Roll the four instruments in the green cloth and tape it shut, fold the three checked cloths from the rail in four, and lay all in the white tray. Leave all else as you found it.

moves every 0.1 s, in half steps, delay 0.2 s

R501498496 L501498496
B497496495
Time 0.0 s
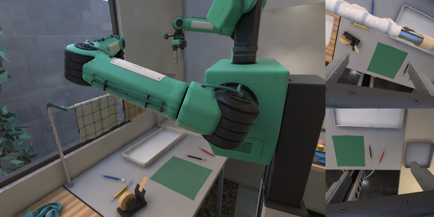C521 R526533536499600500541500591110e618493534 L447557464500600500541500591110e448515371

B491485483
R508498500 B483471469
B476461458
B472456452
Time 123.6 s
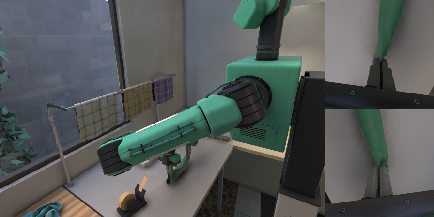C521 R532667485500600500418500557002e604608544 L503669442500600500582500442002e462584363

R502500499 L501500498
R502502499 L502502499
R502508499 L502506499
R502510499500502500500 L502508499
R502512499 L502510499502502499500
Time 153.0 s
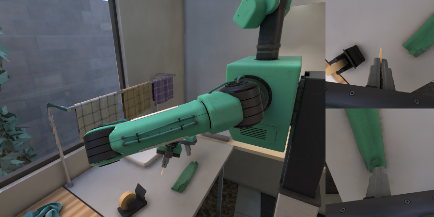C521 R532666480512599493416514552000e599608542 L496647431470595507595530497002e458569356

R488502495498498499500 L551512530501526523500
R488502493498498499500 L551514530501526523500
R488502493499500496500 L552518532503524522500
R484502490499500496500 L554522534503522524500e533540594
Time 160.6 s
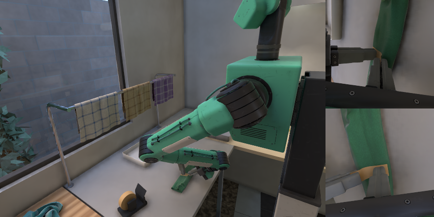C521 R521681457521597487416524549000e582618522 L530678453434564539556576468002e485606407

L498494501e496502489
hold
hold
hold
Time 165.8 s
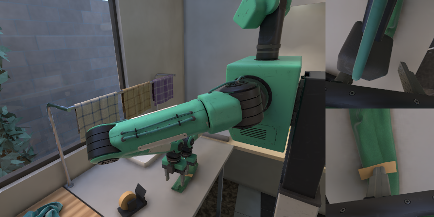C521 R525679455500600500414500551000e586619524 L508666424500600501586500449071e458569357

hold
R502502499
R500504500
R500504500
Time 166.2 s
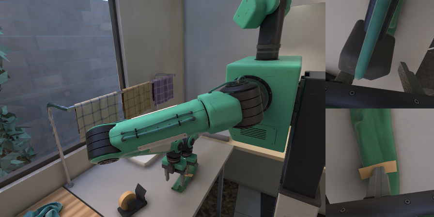C521 R525679455500600500414500551000e586619525 L508666424500600501586500449071e458569357

R502504501
hold
hold
R502498499
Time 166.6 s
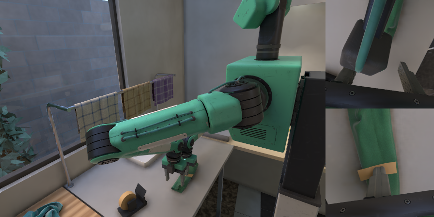C521 R525681455500600500414500551000e586619524 L508666424500600501586500449071e458569357

hold
R502498499498500501500
R502500499
R502504501
R502506501
R502506499
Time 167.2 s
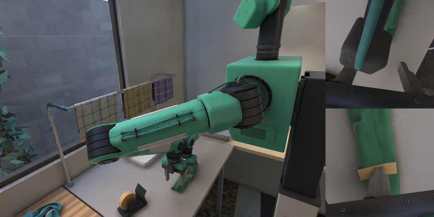C521 R525681455500600499414501551000e587619524 L508666424500600501586500449071e458569357

R502506499
hold
hold
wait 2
R504496499
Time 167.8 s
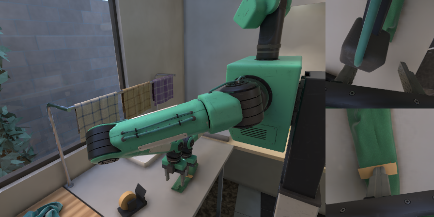C521 R524681455500600499414500551000e587619524 L508666424500600501586500449071e458569357

R506492498502500499500
R511486496
R517482493502498501500
R520492490
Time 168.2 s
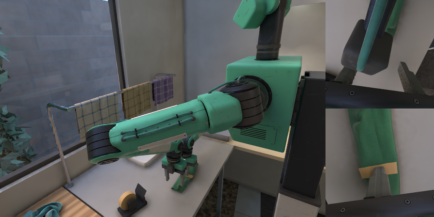C521 R525681455500600500414500551000e587619524 L508666424500600501586500449071e458569357

R522504489500500500500
R517512493
R508514498
hold
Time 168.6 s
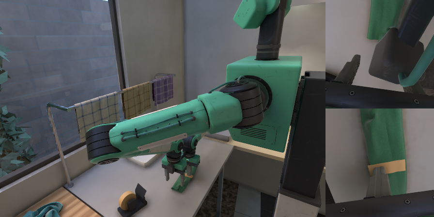C521 R529680453500600500414500550000e588620524 L508666424500600501586500449071e458569357

hold
hold
hold
R502502501
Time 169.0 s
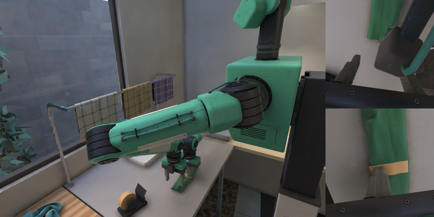C521 R529681452500600501414500550000e588620524 L508666424500600501586500449071e458569357

R502504501
R502504499
R502506499
hold
hold
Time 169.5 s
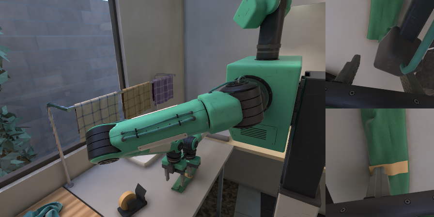C521 R529682452500600501414500550000e588620524 L508666424500600501586500449071e458569357

hold
R502504501
hold
hold
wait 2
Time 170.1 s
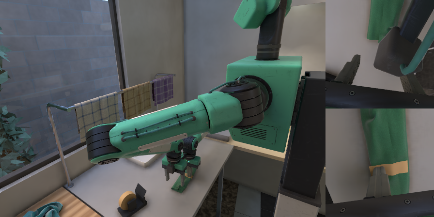C521 R529682452500600501414500550000e588620524 L508666424500600501586500449071e458569357

R502494501500500500506
R505488503500500500509
R504474507
R506462513498500501517
R511462522
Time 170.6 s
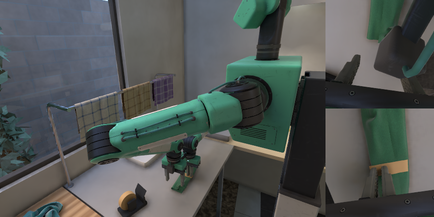C521 R529681453500600500414500550008e588620524 L508666424500600501586500449071e458569357

R514470533500500500515
R517478543
R518484545499500498515
R520488544
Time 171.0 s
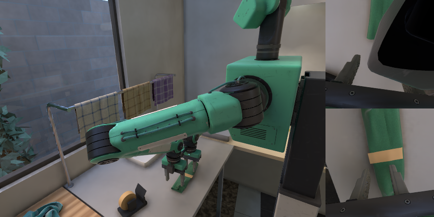C521 R531674456500600500414500550035e591617529 L508666424500600501586500449071e458569357

R517488541500502500505
R514490531
R508492520
R505496509
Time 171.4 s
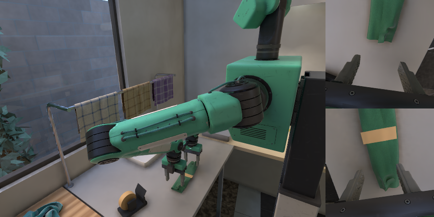C521 R534671467500600500414500551060e597614536 L508666424500600501586500449071e458569357

hold
hold
R505500503500500500496 L505502503498500501494
R507502510500500500492 L506506506
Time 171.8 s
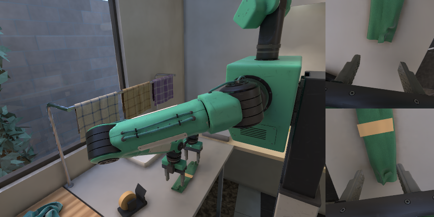C521 R535670470500600500414500551060e599613538 L508666424500600501586500449071e458569357

R512504519500500500492 L511514515
R516506526500498500492 L513524523500500500493
R519510534500498500492 L517530528
R519518536502500499492 L517534528500500500493
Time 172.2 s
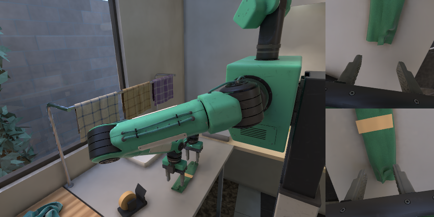C521 R536670472500600500414500551048e601612539 L509668425500600500586500449065e458571360

R514530527501500502492 L515538521
R509542516500500500492 L510542514500500500493
R504542507500500500494 L506542506
R503538503 L502538501500500500493
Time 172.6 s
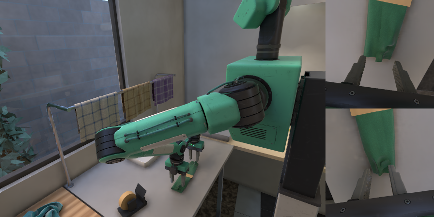C521 R539673478500600500414500550032e607611543 L512675431500600500586499449051e460577367

R502526499 L500526500
R502514499 L502516499501500502493e502506508
R502506499 Le500500506
L502500499500500500495
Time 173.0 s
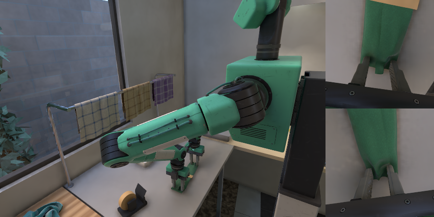C521 R540683480500600500414500550026e609613541 L513684432501600499586499449037e462582370

hold
L499498498
hold
R502500499 L502500499
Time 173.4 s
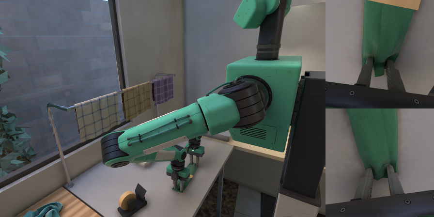C521 R540684480500600500414500550026e609613541 L513685432500600499586499449025e462582370

R502502499 L502502499
L502504499
R502502499
L502502499
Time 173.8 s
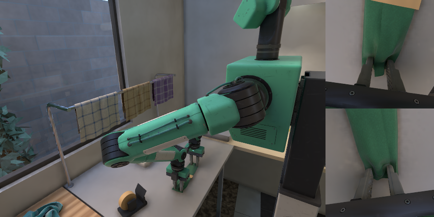C521 R540684480500600500414500550026e609613541 L513685432500600499586499449025e462582370

R501502498500500500494 L501504498500500500496
L501502498
R502502499
hold
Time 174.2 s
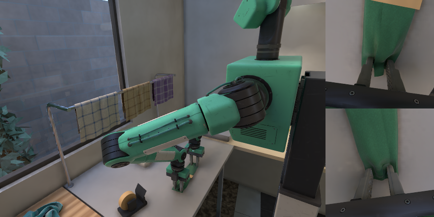C521 R540684480500600500414500550026e609613541 L513685432500600499586499449025e462583370

R502502499500500500496 L500502500501500502495
hold
R502502499500500500494 L502502499500500500495
hold
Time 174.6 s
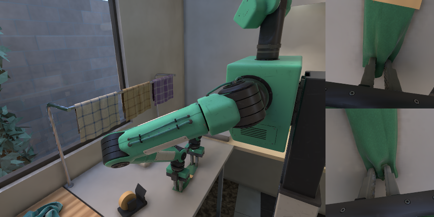C521 R540684480500600500414500550017e609613541 L513685432500600499586500449016e462583370

R502502499502500499497 L499502498500500500497
hold
R502502499500500500497 L501502498500500500497
hold
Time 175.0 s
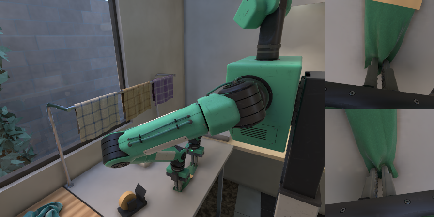C521 R540684480500600500414500550009e608613541 L513685432500600500586500449008e462583370

R502502501500500500497 L501504498500500500497
hold
L501502498
hold
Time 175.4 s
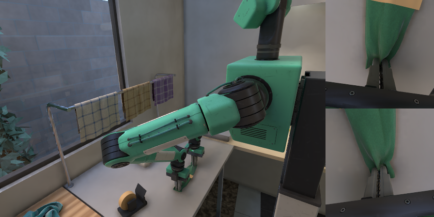C521 R540684480500600500414500550003e609613541 L513685432500600500586499449003e462583370

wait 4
R502500499 L501500498
R502496499 L501496498
R502490501 L502488499
R502482501 L500480500
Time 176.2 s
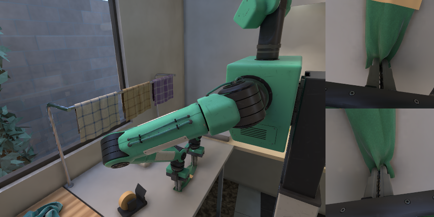C521 R540684480500600500414500550003e609613541 L513685432501600500586499449003e462583370

R501474502500502500500 L500474500
R501468502 L501470502501500502500
R501466502 L501466504
R499466504 L499466504501502502500
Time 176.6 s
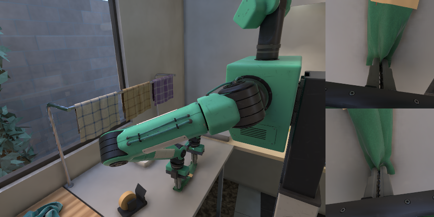C521 R540680480500600500414500551003e608612542 L512681432500600500586500449003e461581369

R497466505501502502500 L497466505501502502500
R496466507503502503500 L494468508501502504500
R495468510503502503500 L493468512
R494470514503502503500 L492468515501502504500
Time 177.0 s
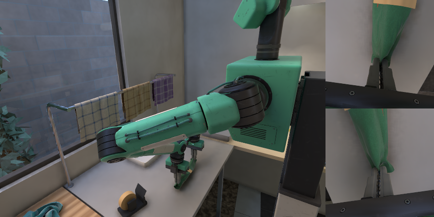C521 R540673481499600500414499552003e608610544 L512674434499600500586501448003e460577369

R494472514501502504500 L490470516502502506500
R494472514502502506500 L492474515504502505500e495480512
R496476514504502505500 L494478514
R497482509 L495482510501502504500
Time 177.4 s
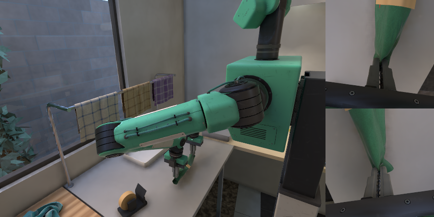C521 R538667484496600502415496553003e608607546 L509668437496600502585505447003e459573370

R497488505 L496486507
R499492502 L499492504
R501494502501500502500 L500496500
hold
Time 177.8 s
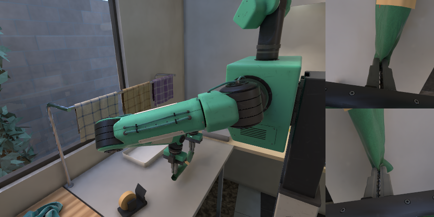C521 R537663486495600504416494553003e608606547 L508664439494600503584507446003e458570372

L502498499
hold
hold
hold
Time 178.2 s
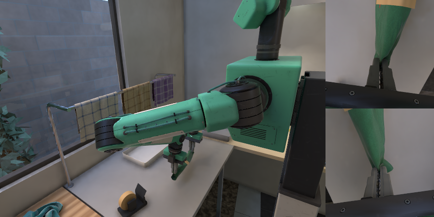C521 R537663486494600504416493553003e609605547 L508664440494600503584507446003e458570372

hold
R500498500 L500498500502500501500
R497498505 L497496503
R495496510503502503500 L493496511502500501500
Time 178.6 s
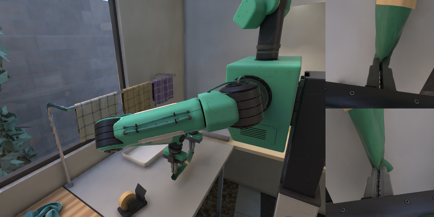C521 R537663486494600504416493553003e609605547 L508664440494600503584507446003e458570372

R490494516 L489494518503500503500
R488494522504500505500 L484492524504502505500
R483492528504500507500 L480492529504502507500
R479490534505502509500 L475490535505502509500
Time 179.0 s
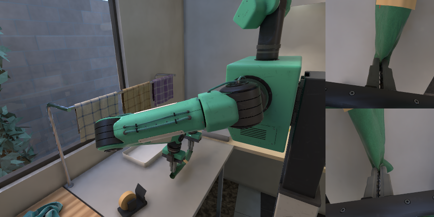C521 R535662489492600505416491554003e609605548 L506663443492600505584509446003e458570373

R474488539507502508500 L471488540505502509500
R471488542507502508500 L468488545507502510500
R472488544507502510500 L466488546507500510500e502490527
R470488547507502510500 L467486548507502510500e500484527
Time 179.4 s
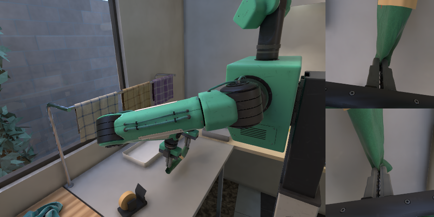C521 R530660497487599509417484554003e610602550 L500661451486599508582516445003e458568377

R470488547507502510500 L467486548507502510500
R470488545507502510500 L465486548507502510500
R470486545507502510500 L467486548507502510500
R470486545507502510500 L466488546507502510500
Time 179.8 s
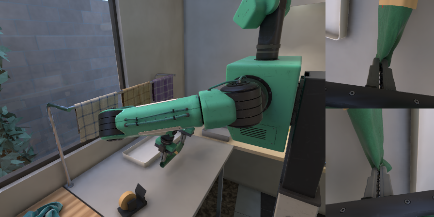C521 R523658507480597514420475554003e611599552 L493659462479597514580525446003e458566382

R468488545507502510500 L464488547510502512500
R467490543508502512500e496486507 L462488547510502512500
R465492542508502512500 L459490544510502512500e505496524
R462494541510500514500 L458492542510502514500e505496524
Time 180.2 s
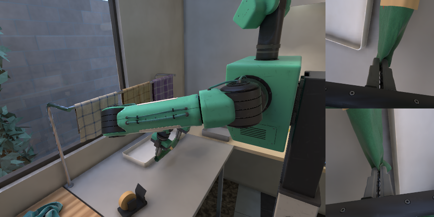C521 R516656517473594520423467554003e611597553 L485657472472594520577534446003e459565387

R456494541511500515500 L454494541511500515500e504498520
R453496537511500515500 L451498538511500515500
R450500536511500515500 L450498534512500517500
R452504535511500515500 L451502532511500515500
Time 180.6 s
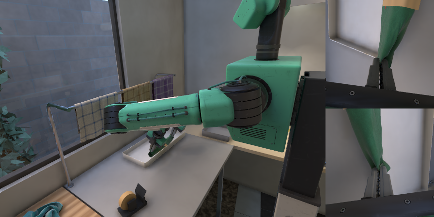C521 R507655527464589526427455552003e610595554 L475656482463589526573545449003e460564391

R452506534510500514500 L451506532510500514500
R454510533508500512500 L451510532508500512500
R454514533507500510500 L453514531507500510500e510512524
R457520530506500506500 L455518530504500507500e511516522
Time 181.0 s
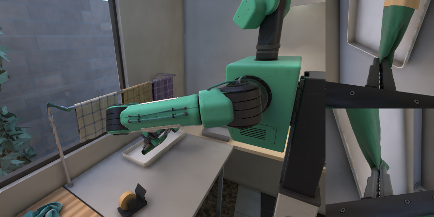C521 R496656534455583533432445548003e607596553 L464657490455583533568556452003e461567393

R457522530504500505500 L455520530504500505500e512516526
R457522530 L456522528503500503500
R459522529501500504500 L456522528503500503500
R459520529503500503500 L458520527
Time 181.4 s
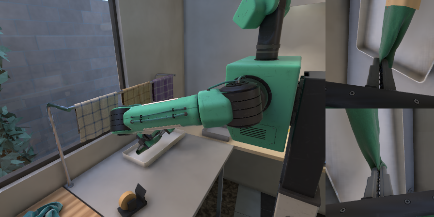C521 R487660541452580535434440546003e601598550 L455661496451580535565560454003e463570398

R459518531 L456518528501500502500
R457516530 L454514529
R457516530 L457516530
R463520528499500498500 L462520526499500498500
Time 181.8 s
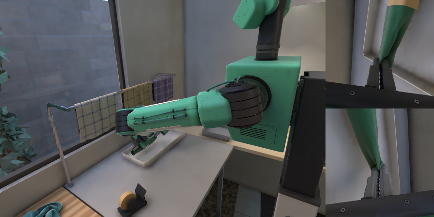C521 R476666549450579536435439546003e594600546 L444666504450579536564562454003e466574403

R471526521496500495500 L468526520499500496500
R483532512496502493500 L481530512496500495500
R495532504496502493500e466500479 L492532502496500493500e524520532
R502528501496500493500 L499528498496500493500
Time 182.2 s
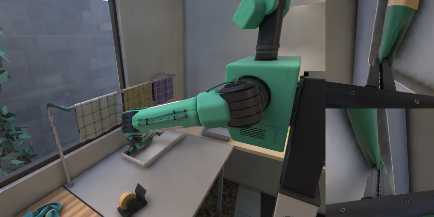C521 R469670554452580535434441546003e586600542 L437671509451580535565560454003e470578410

R502520499496500495500 L503522497496500495500
R504514499497500497500 L503516497496498495500
R502508499499500496500 L501506498
R501502498499500498500 L501500498
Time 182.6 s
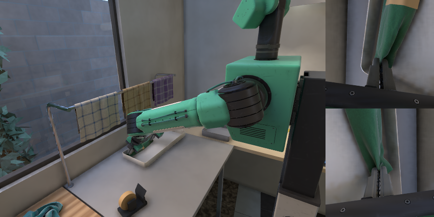C521 R468678555456584532432446549003e581600539 L436678510456584532568555451003e474581414

R501498498
hold
hold
L501498498
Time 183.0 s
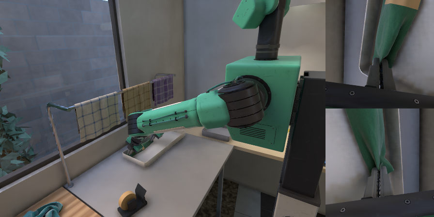C521 R468678555457585531431447549003e580600538 L436679510456584531569554452003e475582415

hold
R501496498
hold
hold
hold
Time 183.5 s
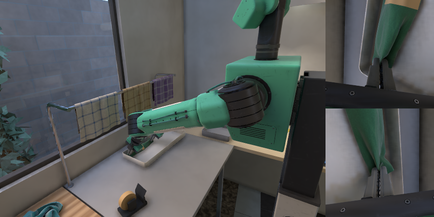C521 R468678555457585531431447549003e580600538 L436679510456584531569554452003e475582415

hold
R499500498499500498500 L501500498498502499500
R498502499497500497500 L499504498497502497500
R498504501497500497500 L498506499497500497500
R498502501498500499500 L499504498497500497500
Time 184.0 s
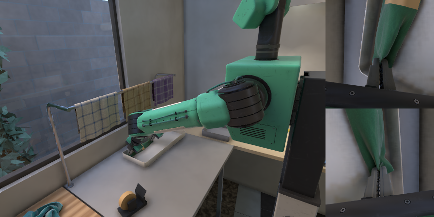C521 R468678555457585531431447549003e580600538 L436679510457585531569553451003e475582415

L501502498
R499498498
L501498498500500500500
hold
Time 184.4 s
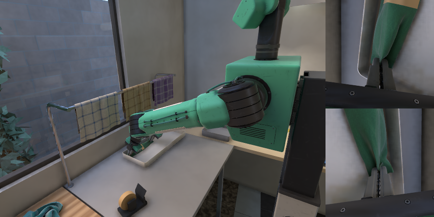C521 R467680555459586529430450550003e578600537 L435681510459587529570550450003e476583416

hold
hold
hold
L501496496
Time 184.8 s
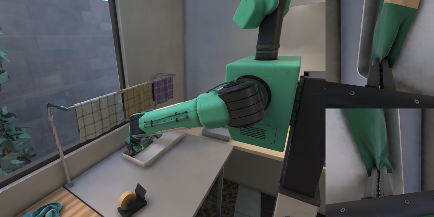C521 R467680555459586529430450550003e578600536 L435681510459587529570550449003e477584416

hold
L501496496
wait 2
R502496499499500498510 L501496498500500500510
R502494499499500498511 L501496498500500500511
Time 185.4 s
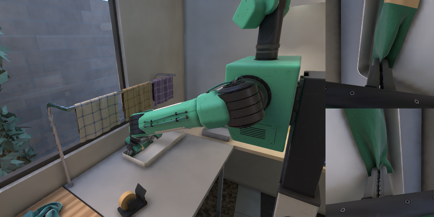C521 R467680555459586529430450550003e578600536 L435681510459587529570550449003e476583416

L501494498
R501496498 L502496499500498500500
L502496499
hold
